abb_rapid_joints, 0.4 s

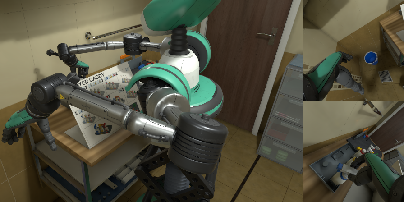R joints 90 15 -90 56 58 -112 128, 597 -183 179, -1 -1 -100, -3 -100 1, 15, tips 15 31 124, 24 59 125, 6 62 125, -11 43 56, -22 41 51. L joints 75 132 -56 132 109 -59 6, 301 438 335, -1 0 -100, -100 0 1, 96, tips 15 12 123, 21 -106 124, 4 -106 125, -12 -107 122, -28 -104 102. Torso joints 294. Base. Camera -162 834 797, 27 -81 -52, -94 -34 4
T_ROB_R: MoveAbsJ [89.8,15.3,-89.6,56.4,58.4,-111.9,127.5], vmax, fine, tool0;
T_ROB_R: g_MoveTo 14.6;
T_ROB_R: Set_thumb [15.4,30.9,124.4];
T_ROB_R: Set_index [24.0,59.0,125.4];
T_ROB_R: Set_middle [6.3,61.9,125.5];
T_ROB_R: Set_ring [-10.6,42.7,55.9];
T_ROB_R: Set_little [-22.0,41.5,50.7];
T_ROB_L: MoveAbsJ [74.8,131.7,-55.8,132.1,109.0,-58.8,5.9], vmax, fine, tool0;
T_ROB_L: g_MoveTo 96.0;
T_ROB_L: Set_thumb [15.1,12.0,123.1];
T_ROB_L: Set_index [21.1,-105.7,124.2];
T_ROB_L: Set_middle [4.0,-106.2,125.3];
T_ROB_L: Set_ring [-12.5,-106.9,121.5];
T_ROB_L: Set_little [-28.1,-104.4,102.2];
Set_torso [294.1];
Set_base [0.0,0.0,0.0];

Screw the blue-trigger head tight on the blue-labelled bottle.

T_ROB_R: MoveAbsJ [91.7,18.8,-91.2,63.4,58.5,-109.9,123.4], vmax, fine, tool0;
T_ROB_R: g_MoveTo 16.9;
T_ROB_R: Set_thumb [15.4,29.8,124.4];
T_ROB_R: Set_index [24.0,60.0,125.4];
T_ROB_R: Set_middle [6.2,62.9,125.5];
T_ROB_R: Set_ring [-10.8,42.9,55.6];
T_ROB_R: Set_little [-21.3,40.6,51.2];
Set_base [-0.1,0.0,0.0];
